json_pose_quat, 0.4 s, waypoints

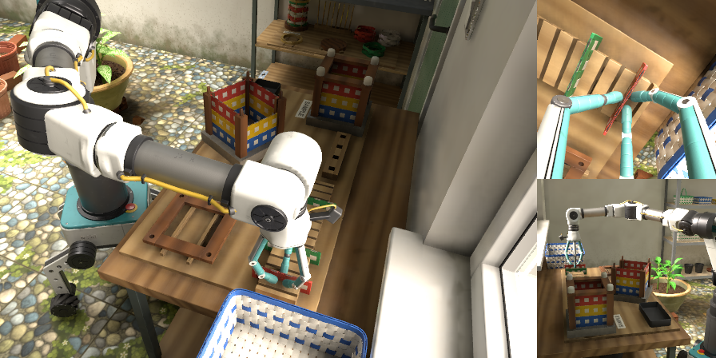R 472 -713 825, 4 5 -100, -50 -86 -6, 13, tips 0 -13 199, 11 6 199, -11 7 200. Base. Camera 330 -1150 1481, 17 73 -67, 98 -19 5
{"arm": {"position": [0.472, -0.713, 0.825], "rotation": [0.031, -0.965, 0.260, -0.010], "gripper": 0.013, "thumb": [0.000, -0.013, 0.199], "index": [0.011, 0.006, 0.199], "middle": [-0.011, 0.007, 0.200]}, "base": [0.000, 0.000, 0.000]}

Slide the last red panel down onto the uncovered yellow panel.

{"arm": {"gripper": 0.000, "thumb": [0.000, -0.006, 0.200], "index": [0.004, 0.002, 0.200], "middle": [-0.003, 0.002, 0.200]}}
